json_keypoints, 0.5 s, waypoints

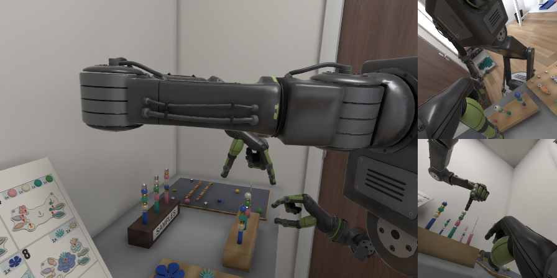R 315 137 60, 41 87 -26, 27 16 95, 15, tips 15 26 125, 15 68 125, 7 43 74, -10 40 66, -22 39 60. L 280 246 185, -1 1 -100, 51 86 0, 72, tips 15 13 123, 15 -105 124, 7 -44 74, -10 -40 66, -22 -39 60. Base. Camera -271 478 404, 95 -23 -21, -22 -97 3
{"right": {"points": [265.9, 32.4, 91.3, 310.7, 134.5, 43.6, 320.0, 139.9, 76.7], "thumb": [14.6, 25.8, 124.7], "index": [15.2, 67.7, 125.5], "middle": [6.6, 43.4, 74.0], "ring": [-10.0, 39.8, 65.9], "little": [-21.5, 39.3, 59.6]}, "left": {"points": [280.4, 244.8, 304.8, 303.0, 285.5, 185.0, 256.1, 206.3, 184.6], "thumb": [14.8, 12.7, 122.8], "index": [15.3, -105.2, 123.6], "middle": [6.6, -43.5, 73.9], "ring": [-9.6, -40.5, 65.9], "little": [-21.6, -38.6, 59.6]}, "base": [0.0, 0.0, 0.000]}

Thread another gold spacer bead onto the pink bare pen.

{"right": {"points": [265.9, 32.5, 91.3, 310.6, 134.6, 43.7, 319.9, 140.0, 76.6], "thumb": [14.7, 25.7, 124.7], "index": [15.1, 68.5, 126.0], "ring": [-10.0, 39.8, 66.0], "little": [-21.3, 39.3, 59.7]}, "left": {"points": [304.9, 244.8, 302.7, 316.5, 278.7, 182.8, 290.9, 212.2, 182.6], "thumb": [14.8, 0.6, 124.8], "index": [15.3, -87.2, 121.6], "middle": [6.5, -43.1, 73.3], "ring": [-9.7, -40.6, 65.5], "little": [-21.3, -38.7, 59.0]}}
